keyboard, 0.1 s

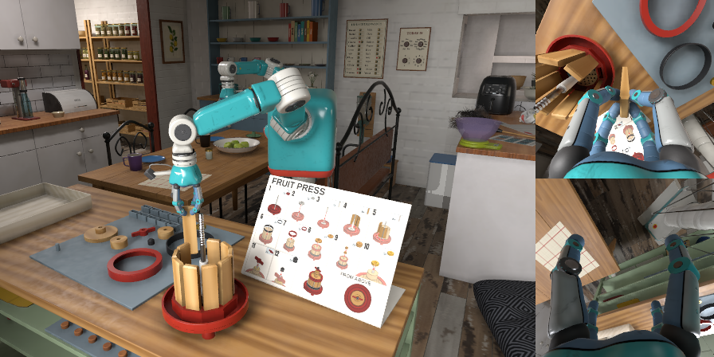R -189 314 1955, 0 100 0, -17 0 -99, 126, tips 0 -73 123, 72 0 123, 0 72 123, -72 0 123. L -211 409 976, 0 100 0, -87 0 49, 15, tips 0 14 122, 14 0 122, 0 -15 122, -14 0 122. Base. Camera 632, 0 31 95, 100 0 0

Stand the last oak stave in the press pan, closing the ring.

L> d8 f5 s14 q1 x15
